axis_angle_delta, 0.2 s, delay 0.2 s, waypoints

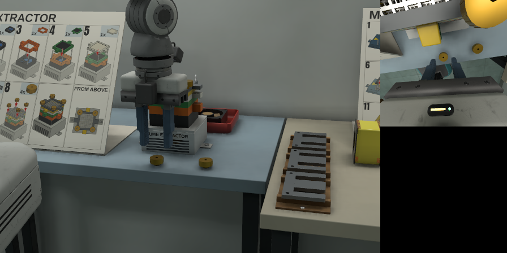R 303 -284 850, 0 0 -100, -28 -96 0, 36. Base. Camera -553 -398 1141, 95 6 -30, 6 -100 -1

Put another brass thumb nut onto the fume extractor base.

position: 0.0 0.0 -0.4; rotation: 0.00 -0.01 1.00 4.4
base: 0.1 0.0 0.0
